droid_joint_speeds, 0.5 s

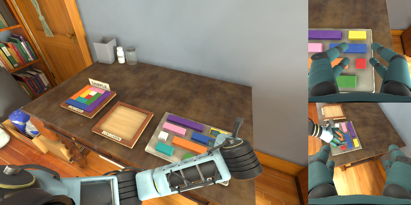R joints 59 60 -24 87 -70 89 -142, 535 -285 344, 32 73 -60, 94 -30 14, 112, tips 19 -66 131, 19 66 131, -19 66 131, -19 -66 131. L joints 28 -9 -52 98 -21 -93 140, 515 -62 116, 73 2 -69, 2 -100 0, 44, tips 19 30 131, 19 -30 131, -19 -30 131, -19 30 131. Torso joints 655. Base. Camera 128 34 582, 66 33 -67, 44 -90 0

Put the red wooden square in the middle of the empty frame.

[0.00, 0.00, 0.00, 0.00, 0.00, 0.00, 0.00, 0.00, 0.000, 0.000, 0.000, 0.000, 0.000, 0.000, 0.000, 0.000, 0.000, 0.000, 0.000, 0.000, -0.12, 0.03, -0.02, -0.22, -0.02, 0.27, 0.10, 0.60, 0.000, 0.000, 0.000, 0.000, 0.000, 0.000, 0.000, 0.000, 0.000, 0.000, 0.000, 0.000, 0.000, 0.000, 0.000, 0.000]
